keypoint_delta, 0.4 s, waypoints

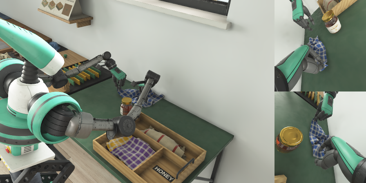R 76 799 1246, 10 99 4, -36 0 93, 20, tips 15 23 124, 15 71 126, 6 44 75, -10 40 66, -21 39 60. L -82 831 1399, 3 100 4, -83 0 55, 0, tips 14 -37 124, 17 -52 126, 7 -45 63, -10 -43 56, -22 -42 51. Base. Camera 888, 2 52 85, 100 -5 0

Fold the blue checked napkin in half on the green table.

R500501500501500495497500503t500499500i500500500m500500500r500500500l500500498 L470490520500500500500500500t502481493i504519491m500500501r500500500l501501501 B499499500
